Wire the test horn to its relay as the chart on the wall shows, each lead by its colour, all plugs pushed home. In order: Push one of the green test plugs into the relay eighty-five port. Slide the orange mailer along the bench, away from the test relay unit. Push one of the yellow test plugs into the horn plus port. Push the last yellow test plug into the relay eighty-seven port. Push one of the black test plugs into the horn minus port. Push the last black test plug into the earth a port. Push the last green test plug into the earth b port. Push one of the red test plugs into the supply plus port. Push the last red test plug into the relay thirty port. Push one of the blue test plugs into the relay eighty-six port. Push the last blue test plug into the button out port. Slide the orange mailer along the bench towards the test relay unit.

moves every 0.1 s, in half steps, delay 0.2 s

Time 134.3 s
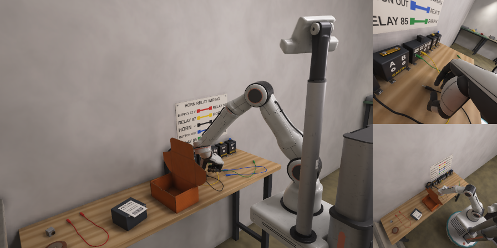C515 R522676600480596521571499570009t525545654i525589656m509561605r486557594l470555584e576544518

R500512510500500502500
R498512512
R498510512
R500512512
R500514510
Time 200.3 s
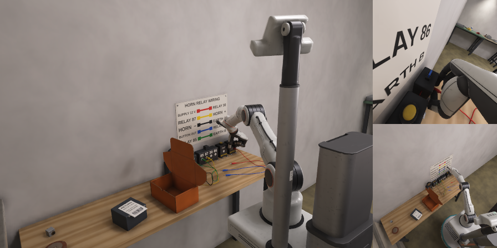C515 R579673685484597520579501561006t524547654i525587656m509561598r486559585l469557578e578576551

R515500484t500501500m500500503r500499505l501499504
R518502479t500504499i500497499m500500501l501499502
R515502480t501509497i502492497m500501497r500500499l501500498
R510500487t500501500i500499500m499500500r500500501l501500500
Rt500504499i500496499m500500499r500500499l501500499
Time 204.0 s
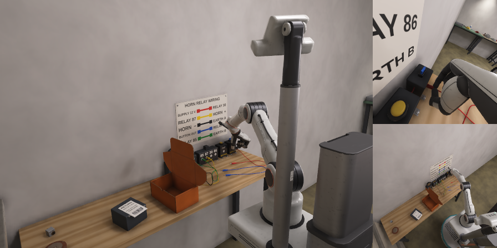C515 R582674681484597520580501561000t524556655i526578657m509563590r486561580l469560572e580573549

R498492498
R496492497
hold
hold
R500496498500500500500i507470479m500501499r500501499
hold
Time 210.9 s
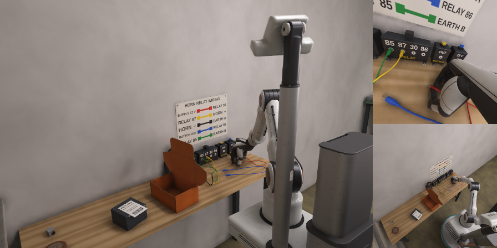C515 R572684642471596495480500598001t525550654i526582656m509562605r486557594l469556584e595556537

Rt500499500i499500500
Rt501509496i502490495m500500498r500500498l501500498
Rt503520489i504480487m500499495r500500496l501501496
Rt504528484i506474482r500500496
Rt504526485i505477484m500500495r500500496l501501496
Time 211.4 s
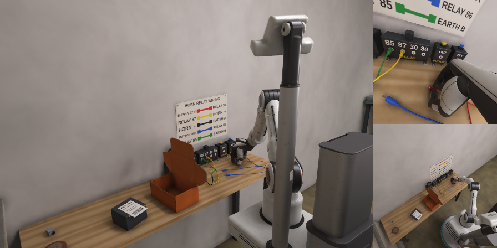C515 R572684642471596495480500598000t525552653i526578656m509561604r486557593l470556583e595556537

Rt503523488i504479487m500500495r500500496l501501497
Rt502519491i503482490m500500496r500500496l500501497
Rt502515493i503486493m500500496r500501496l500501497
Rt502519491i503483490m500500496r500501496l500501497
R498494498t503522488i502480487m500500496r500501496l500501497
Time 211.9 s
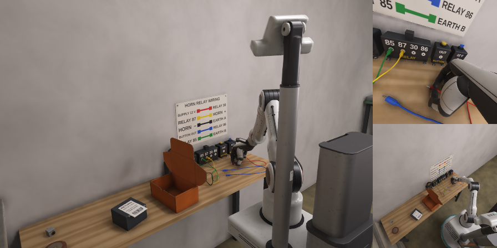C515 R572684642471596495480500598000t525553654i528577656m509561596r486557586l470558577e595556537

R498484498500502500500t504525486i503477485m500501496r499501496l500501497
R498464500498504500500l500501497
R494448499498508500500t503520489i504481488m500501497r500501497l500501497
R488452502496514501500t503516492i503485491m500501497r500502497l500501497
R481466503492520501500t503517491i503484490m500502498r500502499l500500499
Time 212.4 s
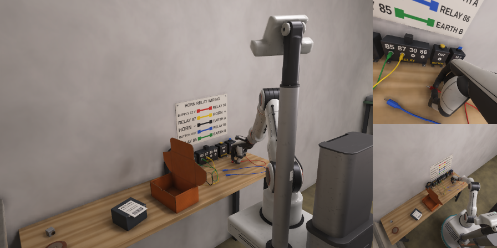C515 R572679642471596494483500598000t525553654i527577656m509562590r486559580l469560572e594554535

R479476505491524503500t503520489i503481488m500502500r499502500
R477482504491524503500t503523487i503478486l501499501
R479484505491524503500t504526485i504476483m500500501
R479484505493524505500t505528483i505473481l501500501
R480486501493524505500
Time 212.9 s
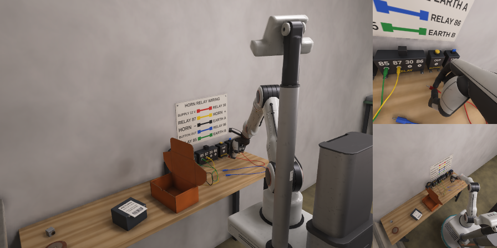C515 R566672644468594494503508600000t524553654i526578656m509564588r486561579l469560571e590550531

R480490497491524505500
R482492497491524505500
R482496497491524507500
R480498497493526507500
R481498495493526505500
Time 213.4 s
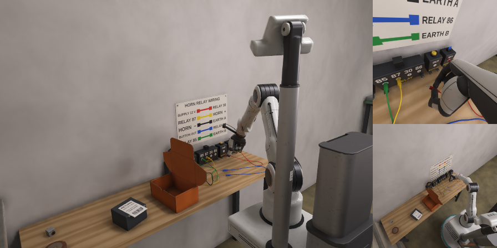C515 R561669644461592495525516596000t525553654i527578656m509564588r485561579l469560572e586549529

R479498492491526505500
R481500491489526504500
R482502489489528502500
R484502487488528500500
R481502483486530500500
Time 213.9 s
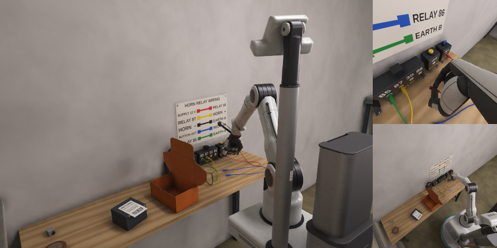C515 R555669643455589497547526585000t525553654i527578656m509564588r485561579l469560572e583548528

R481502479486534498500
R479502482487534496500
R477504490489530494500
R477514504493520495500
R477516515496510497500
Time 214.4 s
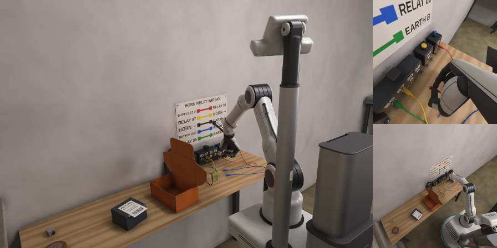C515 R549670639456590501570534563000t525553654i527578656m509564588r485561579l469560572e577548528

R488512510498504500500
R496502501
R500496498500500500500t505527484i505475482
Rt504523487i504478486m500501499r500501499l500500499
Rt504519490i504482489m500501497r500502497l500501498
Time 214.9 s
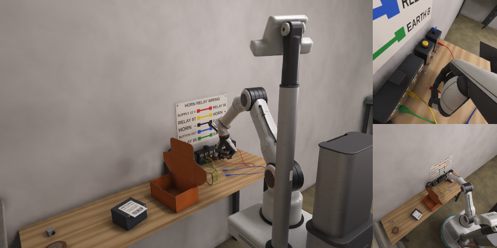C515 R546673641457590501575534557000t525553654i527578656m509564588r485561579l469560572e573552531

Rt503515492i502486491
Rt503513494i503488493m500500499r500501499l501500500
Rm500499502r500500501l501499501
hold
hold
